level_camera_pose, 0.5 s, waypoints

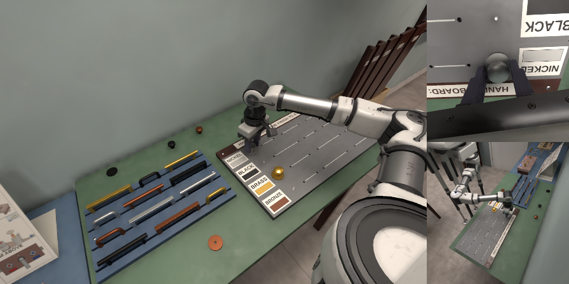R 97 565 522, 0 100 0, -73 -1 -69, 37. Base. Camera 613, -6 71 70, 100 8 0
R524641380500600500427499431037 B500500500

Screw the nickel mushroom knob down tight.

R524641380499600500406499534024 B499500500
